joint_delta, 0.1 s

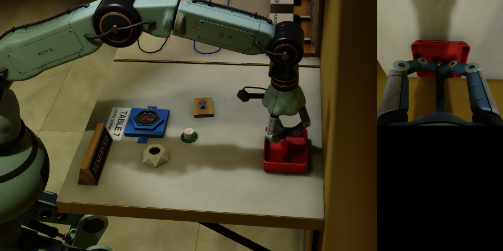R joints 21 49 46 4 75 -63, 605 -236 63, 0 0 -100, 75 66 0, 6, tips 0 -16 132, 4 5 132, -9 6 130. Torso joints 164. Base. Camera 216 -1273 1037, 13 75 -65, 98 -21 -6

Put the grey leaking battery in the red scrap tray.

R498504524500471509494t500505497i495494495m503498497 B500500500
